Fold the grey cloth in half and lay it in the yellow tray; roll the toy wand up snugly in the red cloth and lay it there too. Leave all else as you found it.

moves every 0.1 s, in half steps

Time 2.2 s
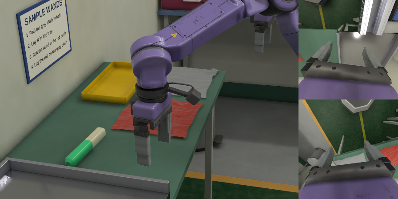C525 R595640646500600499456499410094e669584686 L499637478500600500456500410094e570561519

hold
B504500500
B514500500
B528500500
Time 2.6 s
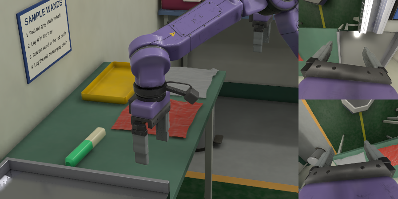C525 R592639647499600500456499410094e667584687 L497636479499600500456500410094e568561520

B542500500
B552500500
B559500500
B563500500
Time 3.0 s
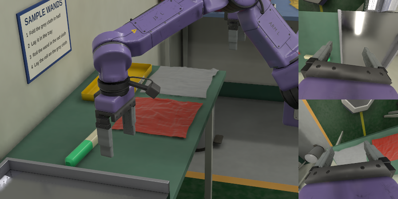C525 R571640658500600499456499410094e649584696 L476637490500600500456500410094e550561529

B563500500
B559500500
B551500500
B541500500
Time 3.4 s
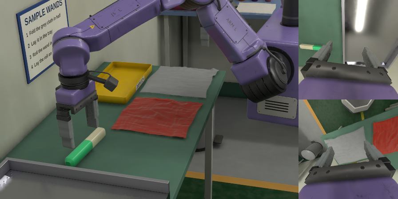C525 R550640668500600499456499410094e626584707 L454637500500600500456500410094e527561539

B529500500
B515500500
hold
hold
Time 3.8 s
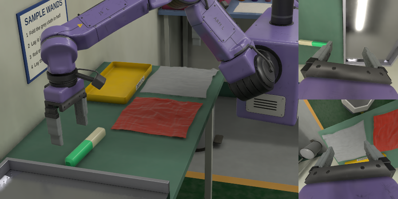C525 R545640670500600499456499410094e619584710 L449637502500600500456500410094e520561543

hold
hold
hold
R499504504500496500460 L504504516500504500460
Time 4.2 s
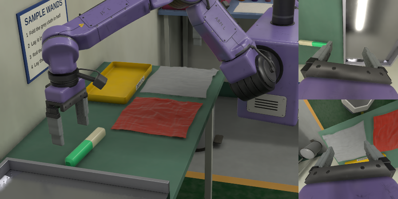C525 R545640670500600499456499410088e619584710 L450637502500600500456500410094e520561543

R499506506500490500460 L517506532500508500460
R500512512500482500467 L529512560500516500460
R497518519500474500500 L539518585500520500485
R493522523500470500500 L544524607500526500500e550484564
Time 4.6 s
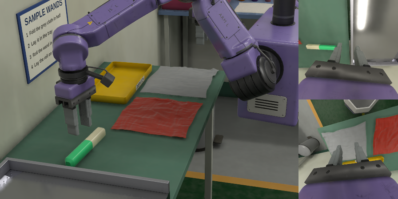C525 R545642672500600499467499406040e619586711 L455640513500600500448500415040e525559548

R494522525500466500500 L549526614500528500500e554488569
R494522525500464500500 L551526618500530500500
R494524525500464500500 L553528618500530500500
R494524525500464500500 L553526618502528500500
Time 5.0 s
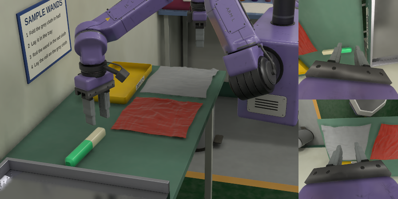C525 R544646676500600499485499401040e619590713 L462644531499600499435499424040e535557560

R494524525500466500500 L551528618502528498500
R494524525500466500500 L551528618502528498500e554488512
R494524525500466500500 L551528618500530498500e549480489
R493524523500464500500 L551526618502530500500e540476468
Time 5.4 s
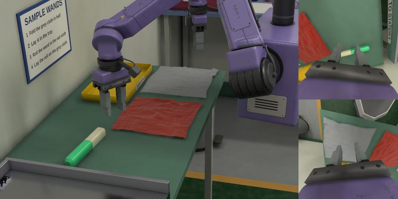C525 R542651682500600499509499400040e619594715 L473650555500600499422499438040e545555564

R493522523502464502500 L551526618502530500500e527478462
R493524523502464500500 L550526620502530500500e513482462
R494524525500466500500 L550526622502530500500e504488471
R494524525500466500500 L550526622502530500500e495494482
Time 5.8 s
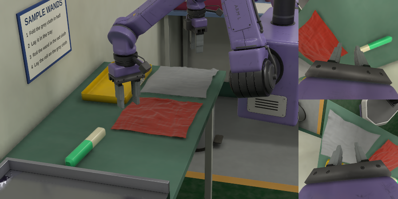C525 R541655686501600500531499405040e619597716 L482654575500600499412499453040e549552559

R494524525500466500500 L552526620502530500500e489500492
R494524525500464500500 L552526620502528500500e477504493
R494522525500464500500 L550526620502528500500e470508500
R494524525500464500500 L550526620502530500500e465514509
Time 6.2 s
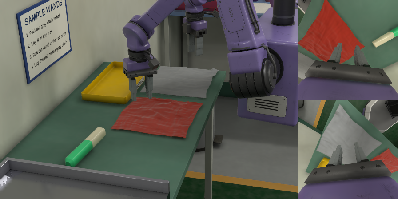C525 R540659690500600500550499414040e619601717 L491659596500600499405499470040e546553559

R494524525500466500500 L550526622502530500500e462518520
R494524525500466500500 L552526622502530498500e455524523
R492522525500466502500 L552526620502528498500e454528531
R491524523500464502500 L550526620502528500500e455534537
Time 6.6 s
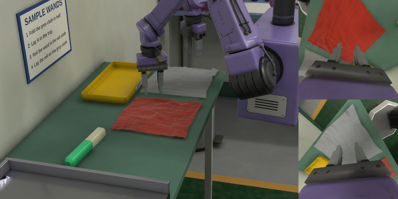C525 R539663695500600500568500426040e619603717 L500664617500600499401500487040e539557563

R493524523502464500500 L549526618502528500500e458540544
R494524525502466500500 L550528620502530500500e461548552
R494524525500466500500 L552528620502530500500e462554556
R492528529500464500500 L549530616502530500500e464562558
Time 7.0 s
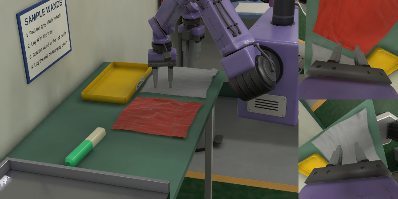C525 R537668699500600500582500442040e619606718 L509669638500600499400500506040e533565572

R491532534500464500500 L547532612502530500500e460570556
R490540542500462500500 L543536599502530500500e459576552
R487546548500464500500 L535540586502530500500e460578546
R488544544500468500500 L525536563502526500500e466568533
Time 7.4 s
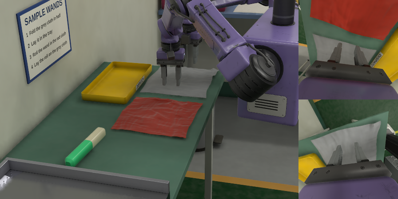C525 R536675707501600500593499462040e618609718 L516675655500600499403500524040e526577582

R491534536500476500500 L516528544502520500500e473554522
R495518521 L507516523e483532510
hold
R498502500502500502500
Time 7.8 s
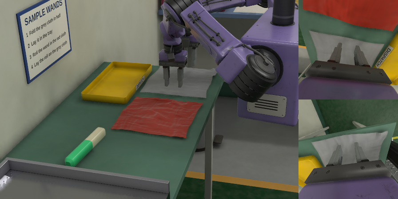C525 R535678710501600500595499470040e617610719 L518678659500600500405500530040e522585585

R500500498
hold
R500500500500500500500
R500500500500500500497 L500500498500500500497
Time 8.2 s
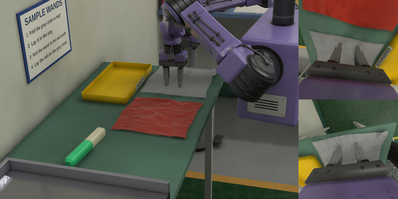C525 R534678710500600500595500470040e617610719 L518678659500600500405500530039e522585585

R500504502500502500497 L500504500500502500497
R503508504500504500500 L498508502500504500500e490512499
R503512504 L498512502e484518500
R503512506 L498514502500502500500e484518500
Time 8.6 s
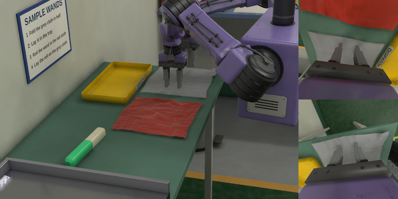C525 R535680711500600500595500468037e617611719 L517680659500600500405500532037e521586585

R503512504 L498514502e490514501
R503512504 L498514502e497512505
R503514504 L500514502e499510504
R502514502 L500514500e499508504
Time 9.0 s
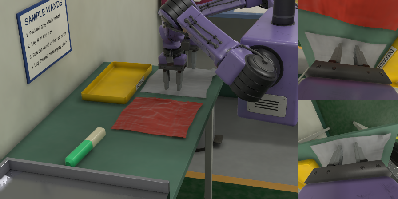C525 R535682712500600500595500468037e617611719 L517682660500600500405500532037e520588585

R500514500 L500514500e494510501
R500512500 L500512500e492512499
R500512500 L500512500e490516499
R500512500 L500512500e488516498
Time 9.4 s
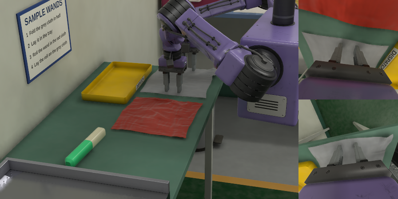C525 R535684712500600500595500468037e617612719 L517684660500600500405500532037e519590585

R500512500 L500514500
R500512500 L500514500
R500514498 L500514500
R500500500 L500500500
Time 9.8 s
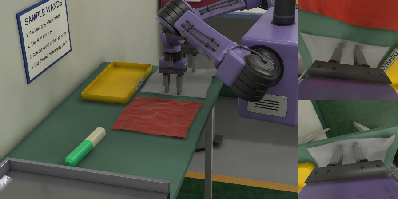C525 R535685712500600501595501468037e616612719 L517686660500600500405500532037e517592585

hold
L500500500
hold
hold
hold
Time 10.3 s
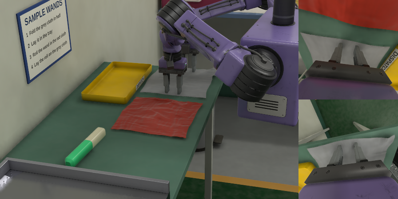C525 R535685712500600500595500468037e617612719 L517685660500600500405500532037e518592585

R500502498 L500502500
R500504498 L500506500
R496506501 L496506501
R492506501500500500490 L492506501500500500490
R486506504 L486506504500500500490
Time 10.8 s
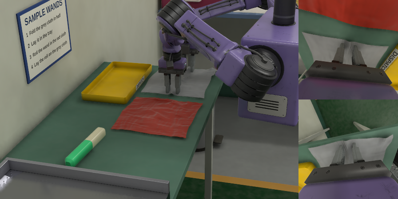C525 R535685712500600501595500468027e616612719 L517686660500600500405500532027e517592585

R483506507500500500490 L482506505500500500490
R481504507500500500490 L481506507500500500490
R481504507500500500492 L481506507500500500492
R481506507500500500492 L479506507500500500492
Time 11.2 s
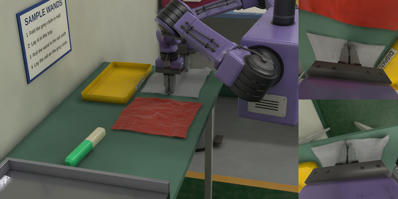C525 R532685713500600501595500468008e613611719 L514686661500600500405500532008e517594586

R483506509500500500495 L481506507500502500495
R485504506 L482506505
R489502506 L488504504
R493490505 L492490503
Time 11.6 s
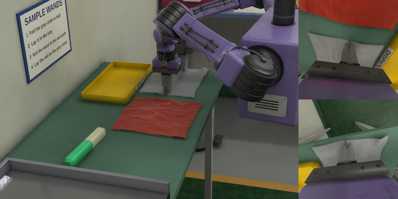C525 R529685714500600501595500468002e611611718 L512685662500600500406500533002e517595586

R494478503 L494478503
R496476501 L496478503
L500486498
hold
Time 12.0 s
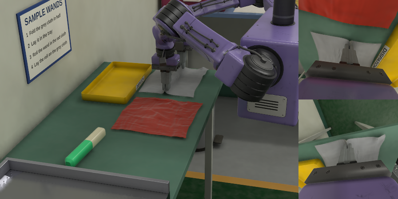C525 R529682714500600501595500468002e611610718 L511683662500600500406500533002e517594585

R500500500 L500498500
hold
R500498500 L500498500
R500484500 L500484500500500502500
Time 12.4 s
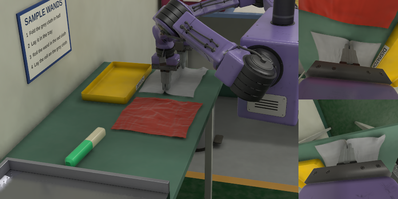C525 R529682714500600501595500468002e611610718 L511682662500600500406500533002e517593585

R498464500500500502500 L498466500
R494434503501502506500 L492434503503500506500
R488410504503502510500 L488410504503500510500
R477390507504500514500e510478497 L477390507504500514500e513452478
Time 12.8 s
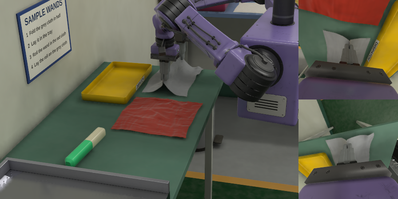C525 R528673714497600501594503467002e613607718 L510673662497600501406497533002e518588583

R465386511506500515500e501478496 L465386509505500518500
R447390514507500519500 L449390513507500519500
R433400514507500523500 L433400514507500521500
R414422508508500525500 L418422508507500523500
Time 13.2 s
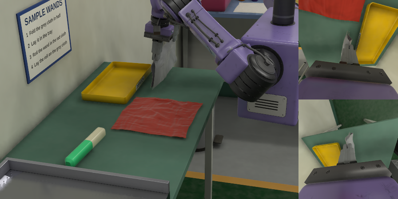C525 R518652717484599505593517468002e611602717 L500652665484599505407484532002e521581580

R401446500508498525500 L401446500508498525500
R384472493510498525500 L388472492508498527500
R373488488510498527500 L375490486510498527500
R366498485510498527500e420506479 L370498482510498527500
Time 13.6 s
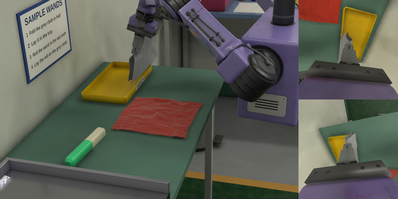C525 R501646716472596509591529470002e600599714 L484646664471595509410470531002e520580578

R366502483508498527500 L370500480510498525500
R366504481508498527500 L372500480508498527500e472520486
R368504485508498529500 L372502482508498527500
R376512492510498527500 L379512489508498525500
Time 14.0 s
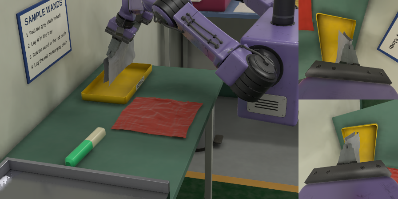C525 R478646713458590513585544472002e585600709 L461646661457589514415455528002e515583576

R387520498508498525500 L388518496507498523500
R412524505507500519500 L416524504507500517500
R439524509504500514500 L441522509504500514500
R469516509503500508500 L469516509
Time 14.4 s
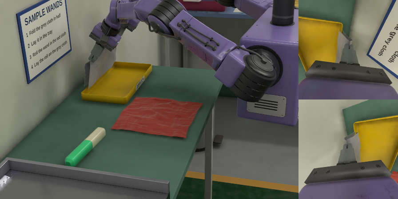C525 R461650713448584516580555474002e574604703 L444650660448584516420445525002e512590578

R488508504
hold
R500500500
hold
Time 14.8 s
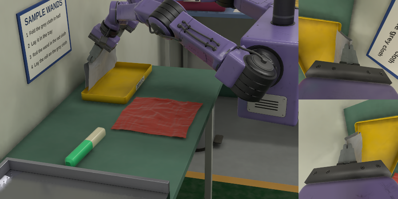C525 R460651714447583517579556475002e573604702 L443651661446583517421444525002e512592579

hold
hold
R502510500 L502510498
R506522497 L506522497500500498500
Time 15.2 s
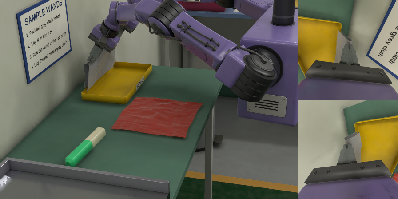C525 R460652714447583517579556475002e573604702 L443652661446583517421444525002e512592579

R517542493499500494500e510518511 L517542493499500494500
R531558491497500490500 L531556489497500490500
R549568487496500486500 L548566485496500486500
R562570483496500486500 L562570481496500486500e494492487
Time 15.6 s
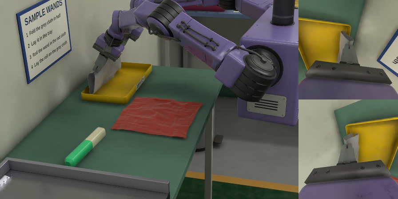C525 R464660713450585516581552474002e575607705 L447660660450585516419448526002e511592578

R570568478497500490500 L570568478
R570568478 L570568478
R564564479 L564564479
R558562482 L558562482
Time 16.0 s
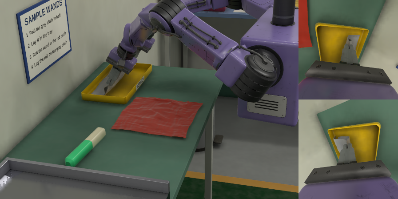C525 R477673708454588514583548473002e583609710 L460673656454587515417451526002e512588577

R546554485 L546554485
R537546489e526514514 L536546487
R525534490e516516510 L525534490
R517524493500500498516 L517524493500500498516
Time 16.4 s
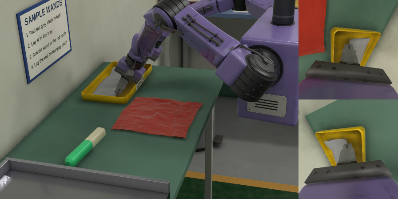C525 R483681706454588514584548473002e588611713 L467681653454587515417451526002e515587579

L510510497
R504500499 L504502499
L502496500
hold
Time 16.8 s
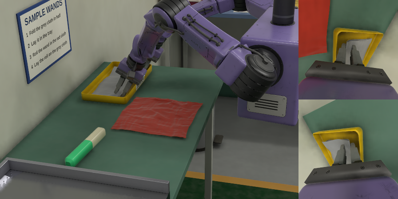C525 R484682706455588514584548473018e589611713 L467682653454588515416452526018e515587579

L500498500
hold
hold
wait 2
R504488497 L506488497
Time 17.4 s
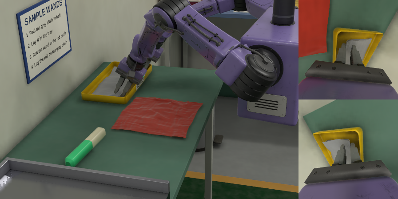C525 R484682706455588514584548473018e589611713 L467682653454588515416452526018e515587579

R512476496 L512474496e502484488
R523454493 L519454491
R534440487 L524440482
R543438478497502496500 L516440459497502496500
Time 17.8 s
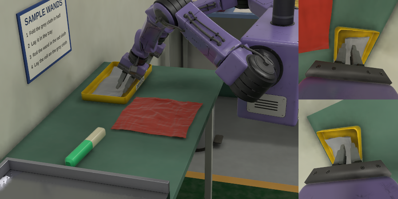C525 R487675705455588514584548473018e592609714 L470675652454588515416452526018e516582576

R554448468497502490522 L505452437497502490540
R563466459494504487500 L487472407494504485540
R570482452493504483500e531484506 L472488387493504483529e459478399
R575492447493506481500e527488504 L464498374491504481500e453490388
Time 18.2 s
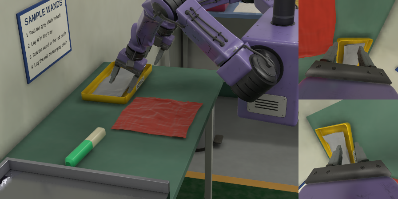C525 R498668699460591513586542470040e599604715 L469669638461591513414459529062e513575563

R577494444493506479500e523488503 L461500370491504481500
R577494444493506479500e520486501 L461500370491504479500
R579494444493506479500e520486501 L461502368493504479500
R579494444491506479500e522486501 L461500370493504479500
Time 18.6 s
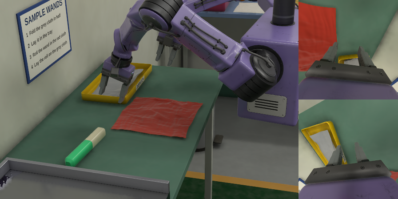C525 R511667689471595510589530466040e603602716 L462669616472596510411470533062e506575542

R579492444491506479500e518488499 L461500368491504481500
R577494444491506479500 L463500370491504481500
R577494446493506479500 L463500370491504481500
R577494446493504479500 L461500370491504481500
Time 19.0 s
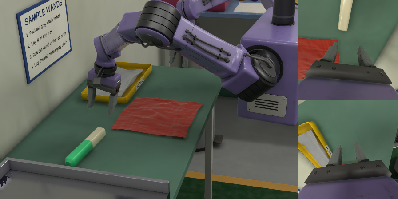C525 R525665680483598506591518462040e607600716 L456669593484598506409483537062e504579524

R579492444493504477500 L461500370491504481500e501532421
R575492445491506479500 L462500374491504481500
R571494449493506481500 L465500382493502481500
R557496459494504485500 L472500405494502485500
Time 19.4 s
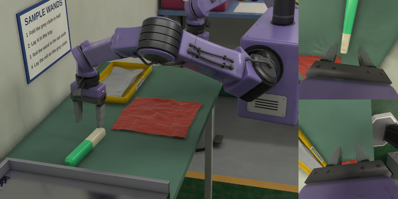C525 R538664670495600502591506458040e609597715 L449669571495600502408495540062e504584511

R540496472496502488500e504498499 L480498434495502491500
R522498485497502492500 L489498463
L494498485498500498500
hold
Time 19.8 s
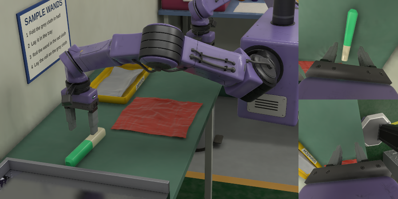C525 R543663666500600500590500457040e610597715 L446668562500600500409500541062e505586508

L500500500
hold
L500502502500500500496
L500510500
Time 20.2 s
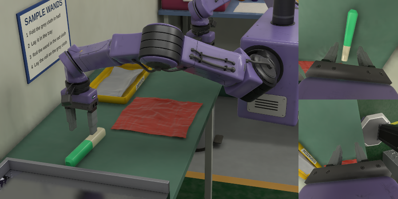C525 R543663666500600500590500457040e610596715 L446669562500600500409500540058e505586508

L500522500
L502542498
L502556500
L502562500
